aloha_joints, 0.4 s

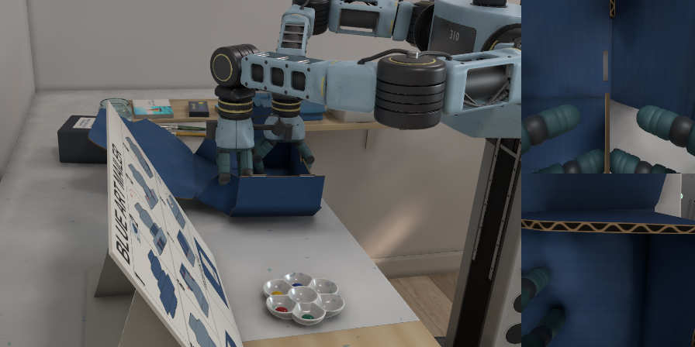R joints 95 21 -108 99 -88 73 77, 428 -28 15, 0 1 -100, -100 0 0, 80, tips 18 -50 130, 19 45 131, -19 42 131, -19 -42 129. L joints 87 30 -91 78 -92 88 139, 545 141 61, 0 0 -100, -1 100 0, 34, tips 19 25 109, 19 -25 109, -19 -7 112, -19 7 112. Torso joints 639. Base. Camera 623 1107 486, -12 -92 -38, -99 11 5
[1.524, 0.523, -1.582, 1.368, -1.606, 1.529, 2.426, 0.30, 0.019, 0.025, 0.109, 0.019, -0.025, 0.109, -0.019, -0.007, 0.112, -0.019, 0.007, 0.112, 1.652, 0.366, -1.878, 1.733, -1.540, 1.278, 1.346, 0.71, 0.018, -0.050, 0.130, 0.019, 0.045, 0.131, -0.019, 0.042, 0.131, -0.019, -0.042, 0.129, 0.639, 0.000, 0.000, 0.000]

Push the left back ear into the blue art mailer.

[1.521, 0.617, -1.589, 1.583, -1.608, 1.527, 2.546, 0.30, 0.019, 0.025, 0.110, 0.019, -0.025, 0.109, -0.019, 0.003, 0.106, -0.019, -0.004, 0.104, 1.621, 0.353, -1.880, 1.681, -1.503, 1.285, 1.301, 0.69, 0.018, -0.048, 0.131, 0.019, 0.046, 0.131, -0.019, 0.042, 0.132, -0.019, -0.042, 0.131, 0.638, 0.000, 0.000, 0.000]
